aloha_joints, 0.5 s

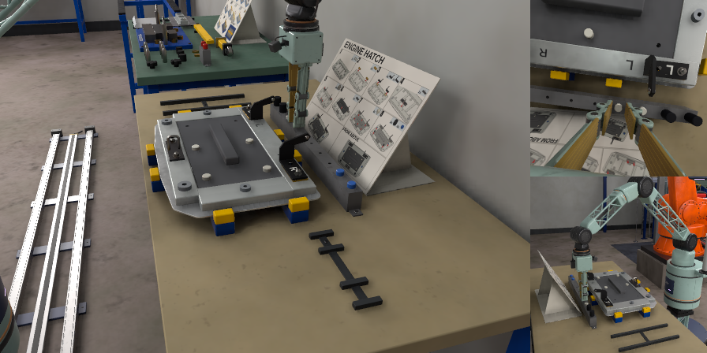R joints -20 48 77 0 56 20, 895 309 78, -1 0 -100, 0 100 0, 32. Torso joints 22. Camera 468 -841 558, 24 84 -48, 96 -28 0
[-0.343, 0.840, 1.344, 0.001, 0.973, 0.342, 0.18, 0.022]

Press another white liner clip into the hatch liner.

[-0.343, 0.835, 1.361, 0.002, 0.947, 0.340, 0.05, 0.022]
